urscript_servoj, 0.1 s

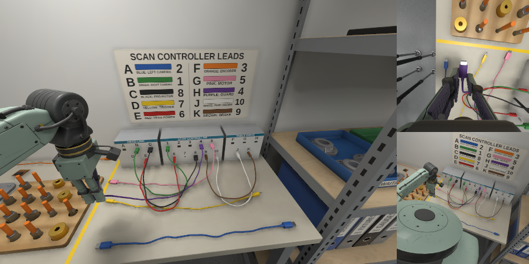R joints -97 112 68 112 -117 -100 -118, 560 235 137, 2 4 -100, 99 10 2, 16. Torso joints 597. Base. Camera 246 -10 491, 86 -10 -49, -11 -99 0
servoj([-1.6871, 1.9589, 1.1884, 1.9574, -2.0337, -1.7514, -2.0593])
rq_move(221)
set_torso([0.597])
set_base([0.000, 0.000, 0.0000])

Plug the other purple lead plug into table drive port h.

servoj([-1.6973, 1.9333, 1.0930, 2.1177, -2.1038, -1.7722, -2.1093])
rq_move(255)
set_base([0.000, 0.000, 0.0001])
